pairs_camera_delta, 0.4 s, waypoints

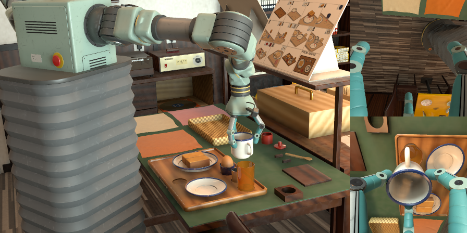R 212 74 1521, 7 95 30, -98 1 18, 67, tips 0 -41 146, 37 21 146, -35 20 146. L -389 -372 1996, 6 95 30, 79 14 -60, 142, tips 0 82 147, 71 -41 147, -71 -41 147. Base. Camera 702, -6 -95 -30

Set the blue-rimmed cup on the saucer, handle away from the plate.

R: position x=-96 y=+23 z=-23 rotation rx=+0.0 ry=+0.4 rz=+0.2 grip=-14 thumb thumb_x=+0 thumb_y=+12 thumb_z=-2 index index_x=-16 index_y=-9 index_z=-4 middle middle_x=+16 middle_y=-9 middle_z=-4 | L: position x=+0 y=+0 z=+0 rotation rx=+0.0 ry=+0.0 rz=-0.1 | base forward=+0 left=+0 turn_left=+0.0
